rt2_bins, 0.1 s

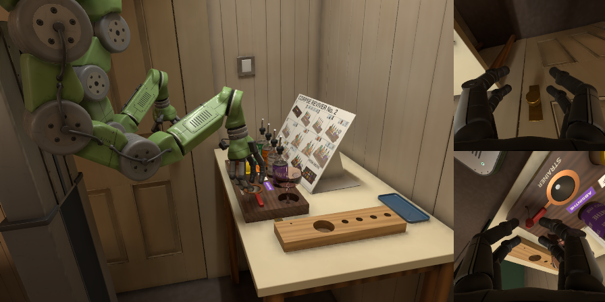R 464 -9 109, 17 -12 -98, 77 64 6, 32, tips 18 -24 147, 18 24 147, -18 24 147, -18 -24 146. L 212 425 151, 6 25 -97, -97 22 0, 65, tips 18 40 147, 18 -41 147, -18 -40 147, -18 40 147. Base. Camera 303 -791 529, 11 93 -36, 99 -15 -7

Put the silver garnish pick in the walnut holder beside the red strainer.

0 128 128 131 128 128 128 191 128 128 128 128 128 128 128 128 128 128 128 128 128 128 128 128 128 128 124 128 128 128 128 128 128 128 128 128 128 128 128 128 128 128
